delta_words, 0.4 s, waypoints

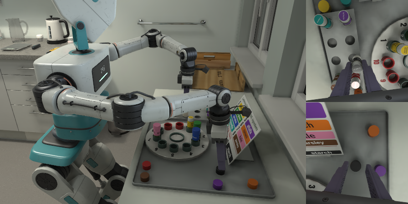R 242 583 696, 15 99 -4, -31 0 -95, 46. L 155 554 1081, 0 100 0, -14 0 -99, 27. Base. Camera 642, -1 44 90, 100 1 0

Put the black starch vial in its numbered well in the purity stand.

R right 0 L left 29 up 28 near 71 tipaway 0 close 6 B500500500
